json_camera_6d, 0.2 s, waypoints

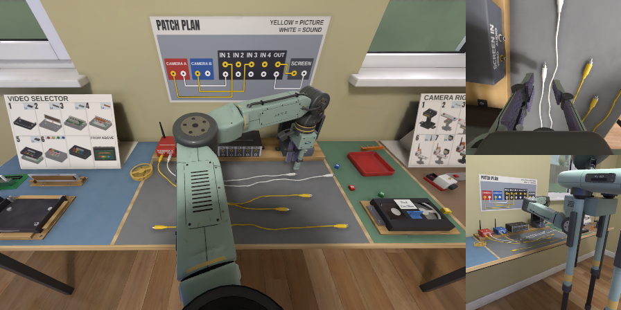R 235 24 696, 0 75 66, 15 65 -75, 35. Base. Head 0 41. Camera 552, 0 -76 -66
{"arm": {"position": [0.235, 0.024, 0.696], "rotation": [0.988, -0.103, 0.112, 0.152, 0.649, -0.745], "gripper": 0.035}, "base": [0.000, 0.000, 0.000], "head": [0.000, 0.714]}

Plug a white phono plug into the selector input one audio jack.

{"arm": {"position": [0.235, 0.042, 0.710], "rotation": [0.993, -0.078, 0.083, 0.114, 0.655, -0.747], "gripper": 0.018}, "base": [0.000, 0.000, 0.000], "head": [0.000, 0.714]}
